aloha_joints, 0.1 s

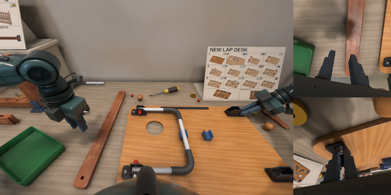R joints 70 64 -74 47 125 -89 78, 496 -473 41, 11 64 -76, -99 15 -2, 9. L joints 113 61 -105 128 102 -88 -133, 345 226 133, -1 -1 -100, -32 -95 1, 28. Torso joints 254. Base. Head 0 40. Camera 113 1 452, 77 0 -64, 0 -100 0
[1.974, 1.068, -1.831, 2.241, 1.789, -1.528, -2.325, 0.26, 1.216, 1.109, -1.288, 0.819, 2.180, -1.559, 1.354, 0.08, 0.254, 0.000, 0.000, 0.000, 0.000, 0.699]

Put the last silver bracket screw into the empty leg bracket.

[1.975, 1.067, -1.830, 2.240, 1.791, -1.529, -2.325, 0.26, 1.222, 1.113, -1.289, 0.834, 2.167, -1.560, 1.368, 0.00, 0.253, 0.000, 0.000, 0.000, 0.000, 0.699]
